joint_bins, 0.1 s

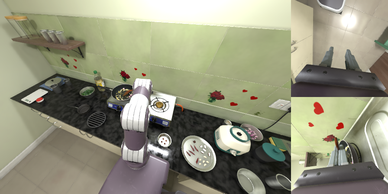R joints 77 21 56 82 -34 -58 -96, 285 -687 259, 65 -71 -25, -38 -3 -92, 5. L joints 6 12 31 112 0 21 0, 388 221 205, 7 1 -100, -11 99 0, 39. Torso joints 806. Base. Head -69 46. Camera -32 -76 863, 25 -65 -72, -93 -36 0

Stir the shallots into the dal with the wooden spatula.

129 132 133 126 132 116 128 1 128 128 128 128 128 128 128 106 128 128 128 128 128 128
